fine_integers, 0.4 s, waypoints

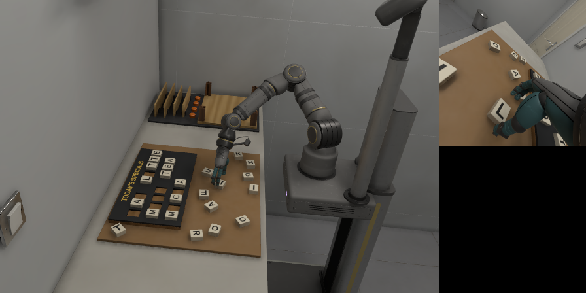R 427 72 52, 1 0 -100, 30 95 0, 64, tips 13 1 105, 18 77 105, 3 78 105. Base. Camera 394 1312 939, 3 -86 -52, -100 -7 6
42686,7249,5224,4787,30985,9,6394,1263,95,10466,1817,7745,10523,319,7753,10526,0,0,0

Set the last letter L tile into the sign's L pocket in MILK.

42600,7248,4517,4766,31027,-21,6451,1269,106,10469,1813,7766,10521,323,7773,10527,5,5,-1
